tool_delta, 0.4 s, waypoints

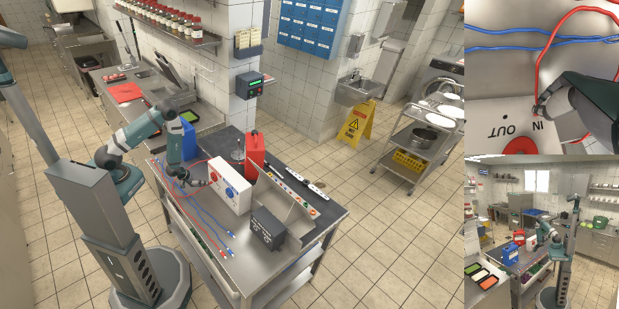R -147 1076 1023, 96 28 10, -29 87 40, 0, tips 16 37 124, 16 55 125, 7 44 65. Base. Camera 1138, 0 64 77, 100 -1 0

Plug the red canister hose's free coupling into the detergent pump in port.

R500500500500500500519t499486500i499516500m500499507 B500500500
